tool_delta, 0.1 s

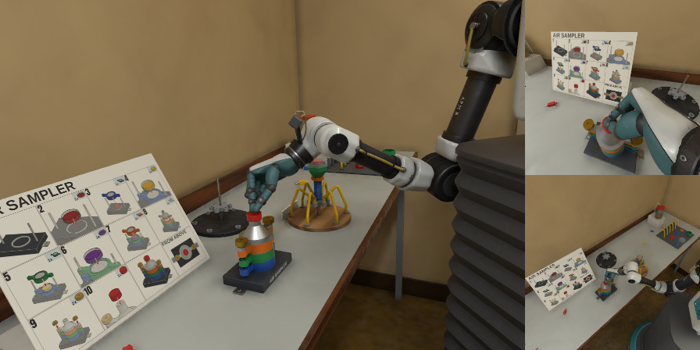R -39 302 800, -31 77 -55, -88 -3 47, 0, tips 19 41 124, 17 49 125, 6 44 68, -10 41 61, -21 40 55. Base. Camera 461, -2 28 96, 100 7 0

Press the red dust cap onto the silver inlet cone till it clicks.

R489498516502498502501t500530485i506470482m500500496r500501496l500501497 B500500500
